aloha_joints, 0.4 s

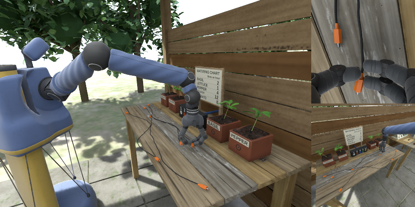R joints 38 119 -72 77 -65 28 120, 177 -1090 34, 0 0 -100, 47 -88 0, 2, tips 0 -15 158, 15 9 159, -15 11 160. Torso joints 547. Base. Camera -627 -1304 524, 85 44 -29, 44 -89 -7
[0.664, 2.072, -1.257, 1.341, -1.136, 0.494, 2.100, 0.01, 0.000, -0.015, 0.158, 0.015, 0.009, 0.159, -0.015, 0.011, 0.160, 0.547, 0.000, 0.000, 0.000]

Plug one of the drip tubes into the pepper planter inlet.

[0.604, 2.079, -1.230, 1.305, -1.130, 0.540, 1.930, 0.00, 0.000, -0.012, 0.157, 0.015, 0.008, 0.159, -0.015, 0.008, 0.159, 0.547, 0.000, 0.000, 0.000]
